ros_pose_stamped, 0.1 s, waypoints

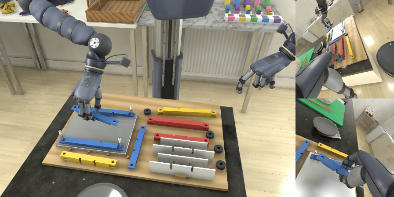R 435 -376 111, 1 1 -100, 81 -59 0, 14, tips 15 33 124, 24 62 125, 6 62 125, -10 42 57, -21 38 54. L 440 180 147, 0 0 -100, 5 100 0, 96, tips 15 12 123, 24 -105 124, 6 -106 125, -10 -40 67, -21 -39 60. Base. Camera 1040 -292 635, -77 12 -62, 17 99 -2
right_pose: {position: {x: 0.4351, y: -0.3764, z: 0.1107}, orientation: {x: -0.892, y: -0.451, z: -0.006, w: 0.002}}
right_gripper: {position: 0.0141}
right_thumb: {thumb_x: 0.0154, thumb_y: 0.0326, thumb_z: 0.1242}
right_index: {index_x: 0.0237, index_y: 0.0619, index_z: 0.1252}
right_middle: {middle_x: 0.0063, middle_y: 0.0616, middle_z: 0.1251}
right_ring: {ring_x: -0.0099, ring_y: 0.0421, ring_z: 0.0570}
right_little: {little_x: -0.0205, little_y: 0.0379, little_z: 0.0539}
left_pose: {position: {x: 0.4400, y: 0.1798, z: 0.1465}, orientation: {x: 0.023, y: 1.000, z: -0.002, w: 0.001}}
left_gripper: {position: 0.0960}
left_thumb: {thumb_x: 0.0151, thumb_y: 0.0123, thumb_z: 0.1230}
left_index: {index_x: 0.0240, index_y: -0.1055, index_z: 0.1243}
left_middle: {middle_x: 0.0060, middle_y: -0.1062, middle_z: 0.1253}
left_ring: {ring_x: -0.0104, ring_y: -0.0400, ring_z: 0.0666}
left_little: {little_x: -0.0212, little_y: -0.0386, little_z: 0.0601}
base: {forward: 0.0000, left: 0.0000, turn_left: 0.000}

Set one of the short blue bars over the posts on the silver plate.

right_pose: {position: {x: 0.4105, y: -0.4174, z: 0.1098}, orientation: {x: -0.984, y: -0.176, z: -0.002, w: -0.001}}
right_gripper: {position: 0.0002}
right_thumb: {thumb_x: 0.0176, thumb_y: 0.0596, thumb_z: 0.1131}
right_index: {index_x: 0.0216, index_y: 0.0485, index_z: 0.1206}
right_middle: {middle_x: 0.0054, middle_y: 0.0484, middle_z: 0.1198}
right_ring: {ring_x: -0.0096, ring_y: 0.0408, ring_z: 0.0567}
right_little: {little_x: -0.0192, little_y: 0.0377, little_z: 0.0545}
left_pose: {position: {x: 0.4399, y: 0.1797, z: 0.1467}, orientation: {x: 0.023, y: 1.000, z: -0.002, w: 0.001}}
left_thumb: {thumb_x: 0.0151, thumb_y: 0.0120, thumb_z: 0.1231}
left_index: {index_x: 0.0236, index_y: -0.1056, index_z: 0.1243}
left_middle: {middle_x: 0.0055, middle_y: -0.1062, middle_z: 0.1253}
left_ring: {ring_x: -0.0104, ring_y: -0.0400, ring_z: 0.0668}
left_little: {little_x: -0.0208, little_y: -0.0386, little_z: 0.0599}
